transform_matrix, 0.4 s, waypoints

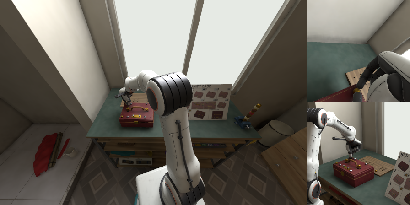R 709 161 107, 2 0 -100, 94 35 2, 2, tips 24 50 155, 26 81 157, 9 63 89, -15 60 80, -31 59 72. Base. Camera 21 132 709, 70 -22 -68, -30 -95 0
matrix: -0.349 0.937 0.024 0.709 0.937 0.349 0.003 0.161 -0.006 0.024 -1.000 0.107; gripper: 0.002; thumb: 0.024 0.050 0.155; index: 0.026 0.081 0.157; middle: 0.009 0.063 0.089; ring: -0.015 0.060 0.080; little: -0.031 0.059 0.072
base: 0.000 0.000 0.000

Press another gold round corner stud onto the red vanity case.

matrix: -0.349 0.937 0.024 0.709 0.937 0.349 0.003 0.161 -0.005 0.024 -1.000 0.102; gripper: 0.000; thumb: 0.025 0.055 0.153; index: 0.027 0.077 0.155; ring: -0.015 0.061 0.080; little: -0.030 0.059 0.072
